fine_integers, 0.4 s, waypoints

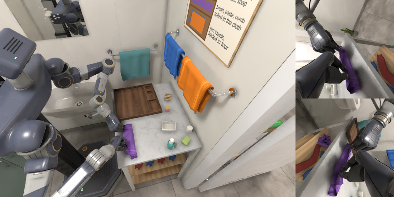R 367 -165 49, 57 -2 -82, 4 100 0, 0, tips 15 38 126, 17 52 126, 6 44 68, -10 42 60, -22 40 55. L 364 -43 50, 57 3 -82, -4 100 0, 0, tips 15 -40 125, 16 -54 126, 6 -44 68, -10 -41 60, -21 -41 54. Base. Camera 429 -530 850, 15 66 -74, 97 -23 -1
36686,-16473,4935,482,25352,-101,0,1474,3814,12606,1730,5202,12587,635,4385,6762,-964,4160,5994,-2152,3980,5490,36388,-4326,4968,-553,25387,181,0,1504,-4006,12550,1622,-5362,12608,625,-4403,6774,-1003,-4090,6047,-2125,-4064,5444,0,0,0

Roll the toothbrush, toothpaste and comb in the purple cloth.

36608,-16491,4787,428,25285,-95,27,1566,4882,12313,1857,4326,12291,636,4435,6730,-974,4180,5946,-2105,4031,5460,36283,-4379,4853,-563,25330,162,0,1478,-4847,12287,1784,-4427,12309,627,-4409,6712,-1015,-4085,6060,-2083,-4069,5444,1,0,-1
